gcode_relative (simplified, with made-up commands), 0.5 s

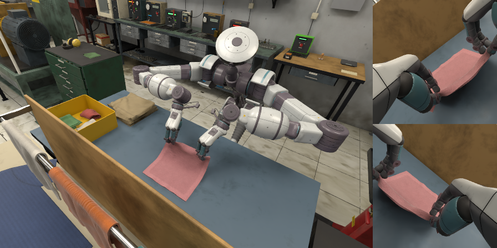R 701 -41 103, 12 3 -99, 97 23 12, 0, tips 24 53 150, 30 73 154, 6 68 152. L 688 148 103, 14 -2 -99, -98 13 -15, 0, tips 23 -51 151, 30 -72 154, 6 -71 154. Base. Camera 1312 462 825, -65 -45 -61, -60 80 5

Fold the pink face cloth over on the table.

T1 G91 G1 X26.3 Y3.7 Z82.4
T1 M100 (thumb) 0.2 1.2 0.3
T1 M100 (middle) 0.2 -1.9 -0.2
T2 G91 G1 X27.7 Y1.4 Z81.5
